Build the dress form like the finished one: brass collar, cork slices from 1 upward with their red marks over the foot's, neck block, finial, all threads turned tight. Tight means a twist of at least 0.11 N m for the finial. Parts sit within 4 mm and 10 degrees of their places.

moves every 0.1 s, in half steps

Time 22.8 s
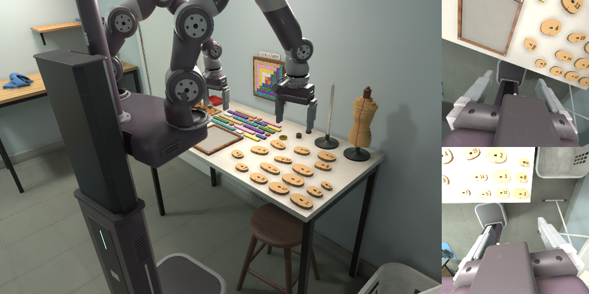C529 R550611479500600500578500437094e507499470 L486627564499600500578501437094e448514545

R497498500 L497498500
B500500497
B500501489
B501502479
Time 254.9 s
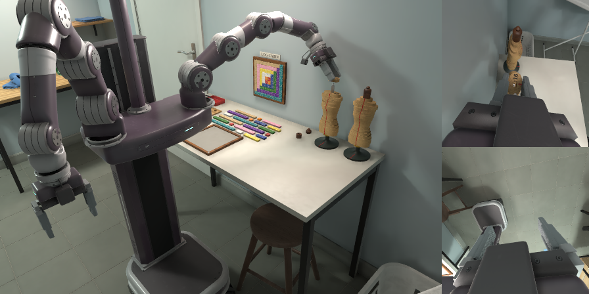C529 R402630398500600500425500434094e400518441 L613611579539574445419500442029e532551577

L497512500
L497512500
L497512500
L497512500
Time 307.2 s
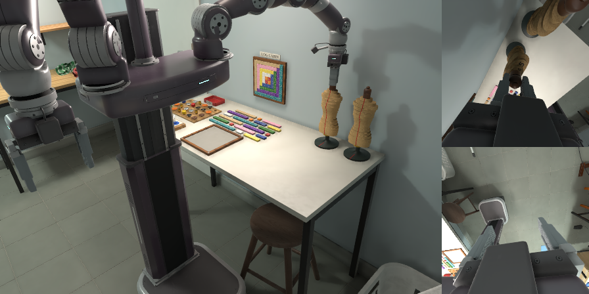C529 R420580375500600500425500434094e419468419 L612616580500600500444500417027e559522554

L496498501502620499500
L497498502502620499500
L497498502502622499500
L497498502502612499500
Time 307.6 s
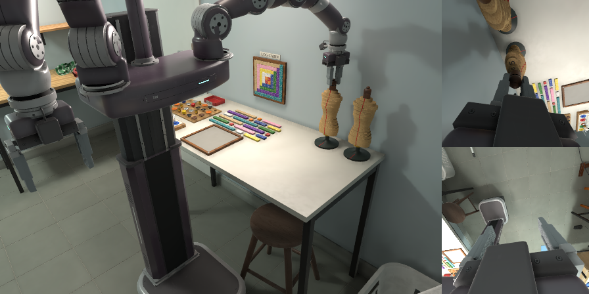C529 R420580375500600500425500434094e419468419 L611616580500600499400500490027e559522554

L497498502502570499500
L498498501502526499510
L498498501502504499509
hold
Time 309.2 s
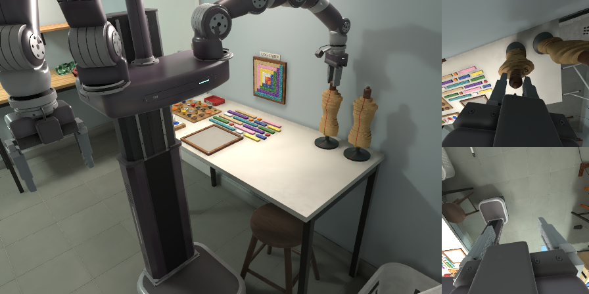C529 R420580375500600500425500434094e419468419 L611617581500600501532501405036e559522553

L497496500498380501500
L497496500498380501500
L497498500499380498500
L497498500499380498500
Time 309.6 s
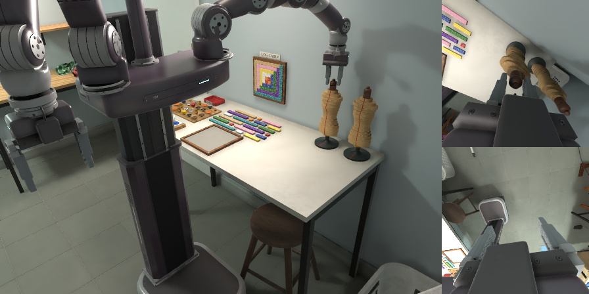C529 R420580375500600500425500434094e419468419 L611616581500600500594500465036e559522553

L497498500500380500500
L497496500500380500500
L499498498500380500500
L497498500499380498500
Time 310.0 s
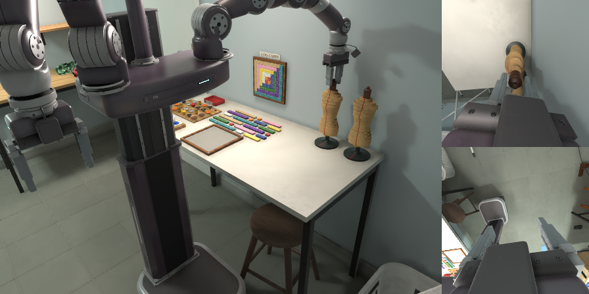C529 R420580375500600500425500434094e419468419 L611616581499600500591501541036e559523553

L497498500499380498500
L497496500500388500500
L499496498500430500500
L499498498500474500500
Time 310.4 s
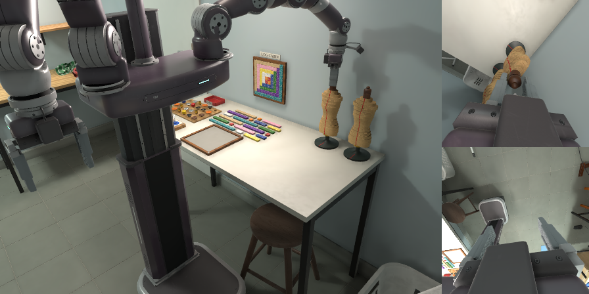C529 R420580375500600500425500434094e419468419 L611616581500600500540500592036e559522553

L497498500
hold
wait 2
L497498500499500498481
hold
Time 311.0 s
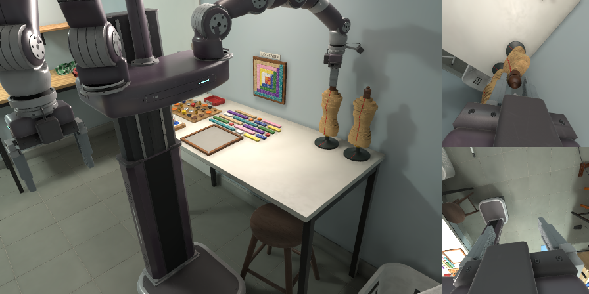C529 R420580375500600500425500434094e419468419 L611616581500600500538500592036e559522554

hold
hold
L497496500500508500500
L497496500500550500500
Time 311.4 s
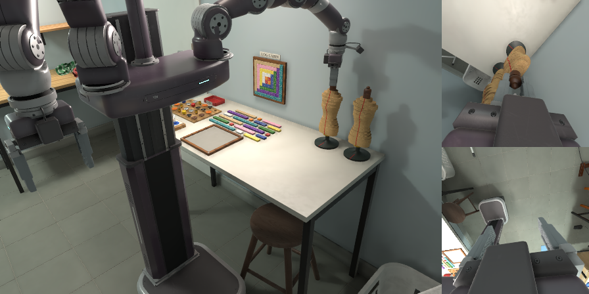C529 R420580375500600500425500434094e419468419 L611616581500600499540501592026e559522554

L497498500502594499500
L497496500502616499500
L497496500502620499500
L497498500502620499500
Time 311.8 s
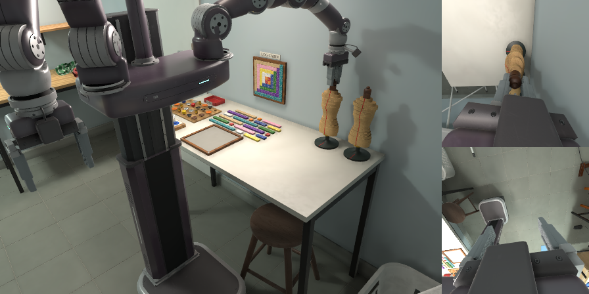C529 R420580375500600500425500434094e419468419 L611616581500600500593501537026e559522554

L497498500502620499500
L497498500502620499500
L497498500502620499500
L497498500502620499500
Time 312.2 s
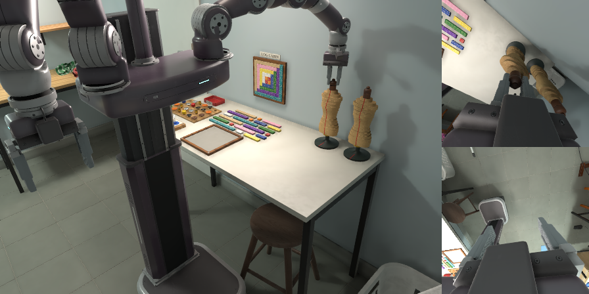C529 R420580375500600500425500434094e419468418 L611616581500600500588500452026e559522553

L497498500502620499500
L497498500500620500500
L496498501500620500500
L496498501502620499500
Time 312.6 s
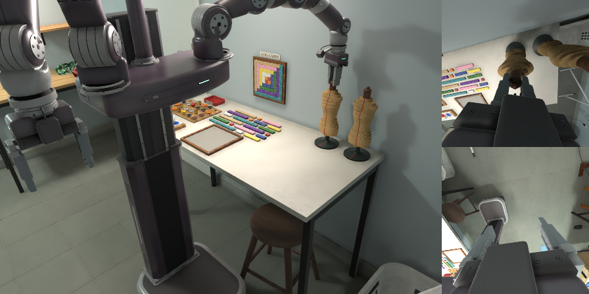C529 R420580375500600500425500434094e419468419 L612616581500600500518500402026e559523553

L496498501502620499500
L497498500502620499500
L497498500502620499500
L496498501503618500500
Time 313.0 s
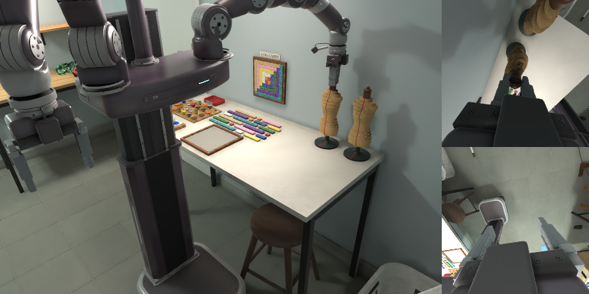C529 R420580375500600500425500434094e419468419 L612617580500600500435500424026e558522553

L496498501503620500500
L497498502502620499500
L497498502502612499500
L497498502502570499500
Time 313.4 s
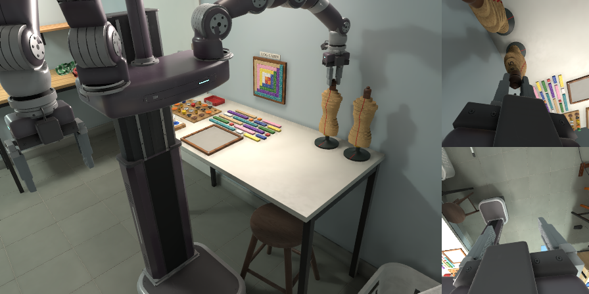C529 R420580375500600500425500434094e419468419 L611617580500600500400500500026e558523554

L498498501502528499510
hold
hold
L497496500
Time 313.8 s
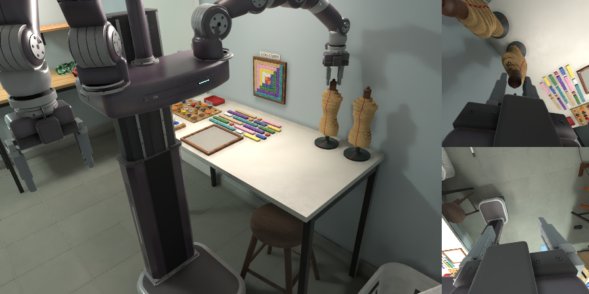C529 R420580375500600500425500434094e419468419 L611617581500600500401500512036e558523554

L497496500500492500500
L497496500500452500500
L497498500500408500500
L499498498500386500500
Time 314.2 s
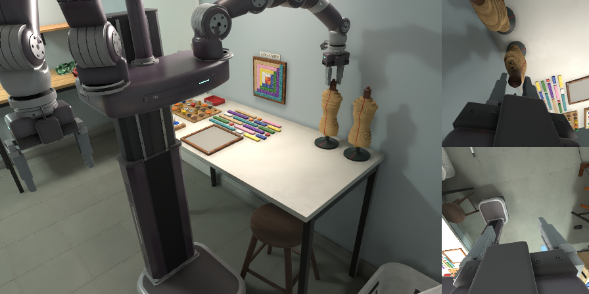C529 R420580375500600500425500434094e419468419 L611616581500600500403500478036e558522553

L497498500497382500500
L497498500497382500500
Re500502500 L497498500500382500500e504494502
L497496500500382500500
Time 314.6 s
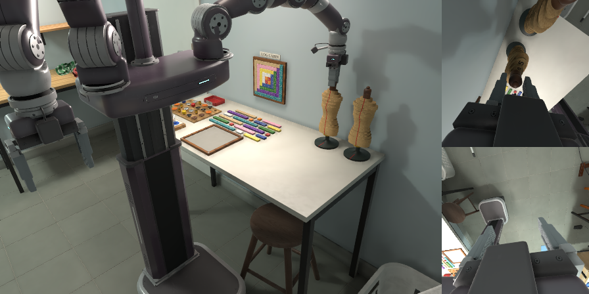C529 R420580375500600500425500434094e419469419 L611617581500600500454500411036e559522554

L497496500500382500500
L497498500498384501500
L497498500497384500500
L497498500499382498500
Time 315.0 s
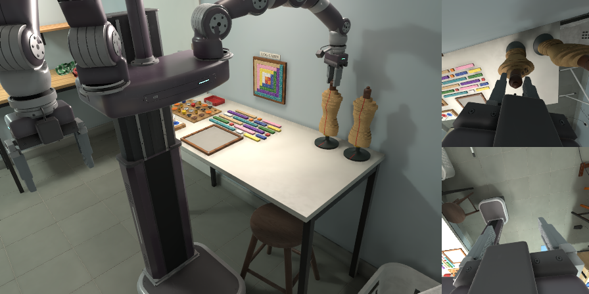C529 R420580375500600500425500434094e419469419 L611617581500600500538500408036e559522554

L497496500500382500500
L499498498500382500500
L499498498500380500500
L497498500499382498500
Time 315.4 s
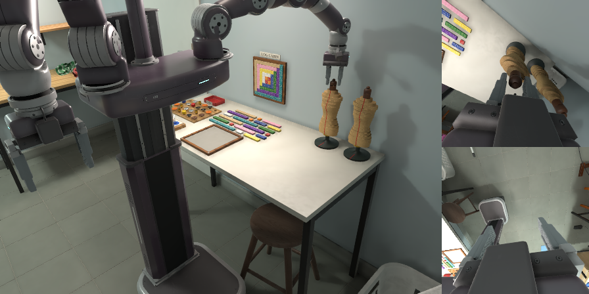C529 R420580375500600500425500434094e419469419 L611617581500600501592501460036e559522553

L497498500499392498500
L497496500498432501500
L497496500500474500500
L497498500
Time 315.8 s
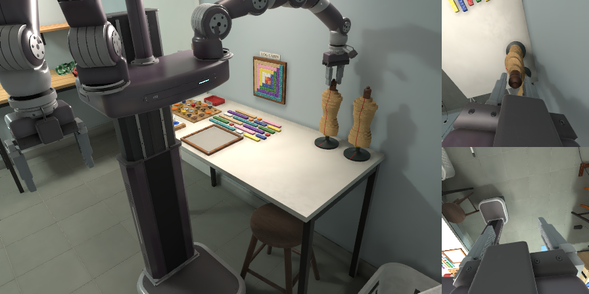C529 R420580375500600500425500434094e419469419 L611616581499600500597501522036e559522554

hold
hold
hold
hold
L497498500500500500481
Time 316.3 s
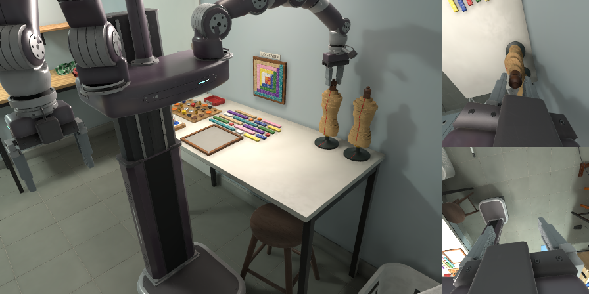C529 R420580375500600500425500434094e419469419 L611617581500600500597500522036e559522553

hold
hold
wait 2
L497502500
L497504500500508500500
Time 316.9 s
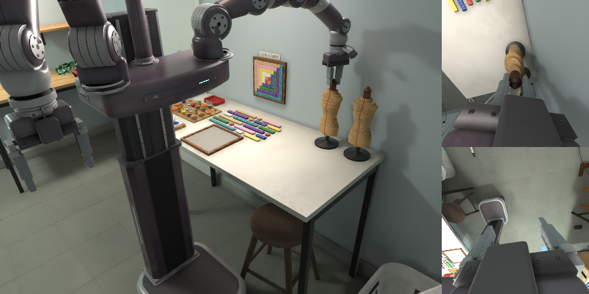C529 R420580375500600500425500434094e419469419 L611617581500600500598500522027e559522554

L497506500500548500500
L497506500500592500500
L497506500500612500500
L497506500500616500500
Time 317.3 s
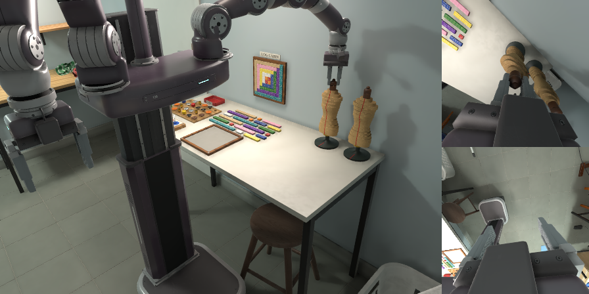C529 R420580375500600500425500434094e419469419 L612617581500600500591500458027e559523554

L497506500500618500500
L497506500503618500500
L496506501503618500500
L496506501500618500500
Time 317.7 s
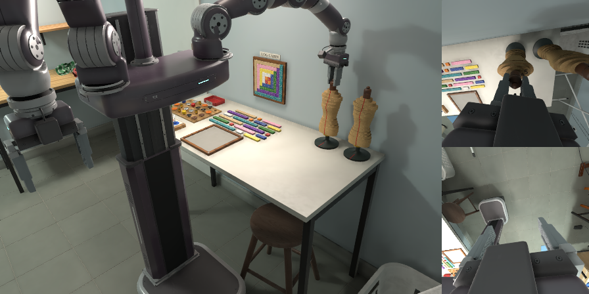C529 R420580375500600500425500434094e419469419 L612617580500600501538500407027e559522553

L496506501501618502500
L496506501503616500500
L496506501501618502500
L496506501501614502500
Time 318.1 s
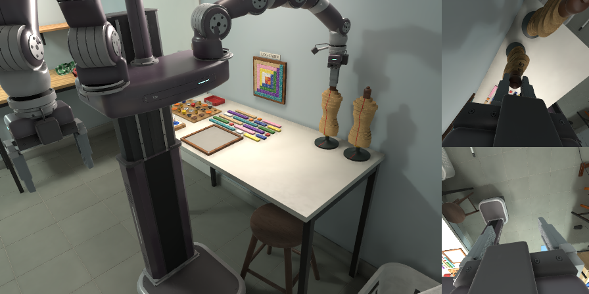C529 R420580375500600500425500434094e419469419 L612617580500600500446500416027e559523554

L496506501502598499500
L497506502502580499500
L497506502501572502500
L497506502501566502500
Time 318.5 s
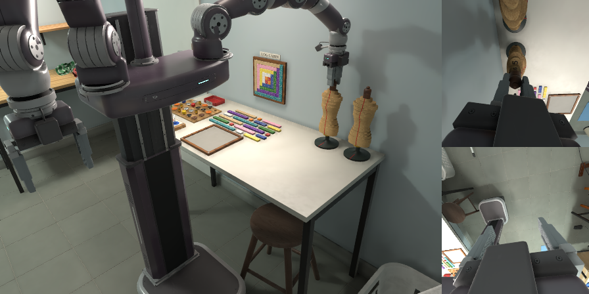C529 R420580375500600500425500434094e419469419 L612617580500600500408500460027e559523554

L497506502502542499500
hold
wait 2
L497502502
L497498502500502500517
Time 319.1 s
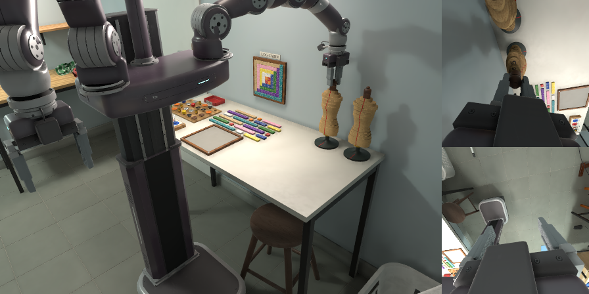C529 R420580375500600500425500434094e419469419 L612617580501600500404501471027e559522554

hold
hold
hold
L496494498
